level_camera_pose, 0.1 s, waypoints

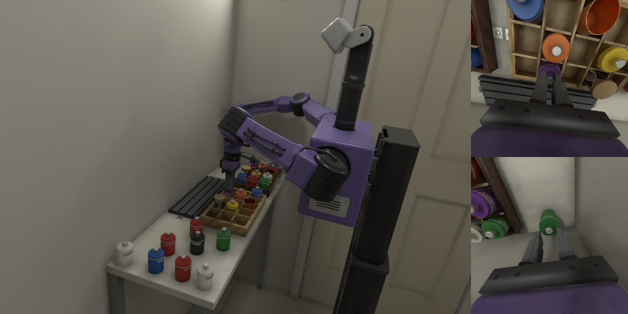R 52 581 1651, 4 99 10, -94 0 33, 30. L 29 599 1223, 0 100 0, -33 0 -94, 15. Base. Camera 677, 3 36 93, 100 -9 0
R513645663504599510406500533030 L507650556500600500467500406015 B500500500

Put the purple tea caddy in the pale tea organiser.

R513645663503599510406500533030 L507649556500600500467500406009
